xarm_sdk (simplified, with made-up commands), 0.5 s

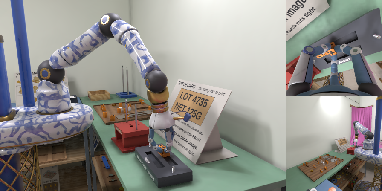R 432 -370 67, 13 3 -99, -86 -50 -13, 15, tips 0 -18 146, 8 5 142, -16 9 146. Base. Camera 98 -1133 422, 31 93 -18, 95 -32 -3
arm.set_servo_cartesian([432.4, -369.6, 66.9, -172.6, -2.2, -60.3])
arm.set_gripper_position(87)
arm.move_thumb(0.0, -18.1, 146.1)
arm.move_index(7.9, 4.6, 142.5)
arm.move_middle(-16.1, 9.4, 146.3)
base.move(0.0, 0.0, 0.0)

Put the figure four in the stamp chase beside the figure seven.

arm.set_servo_cartesian([432.8, -368.4, 58.8, -176.4, 0.0, -60.2])
arm.set_gripper_position(0)
arm.move_thumb(0.0, -9.3, 142.2)
arm.move_index(6.3, 3.9, 142.0)
arm.move_middle(-8.6, 0.2, 141.5)
base.move(0.0, -0.2, 0.0)
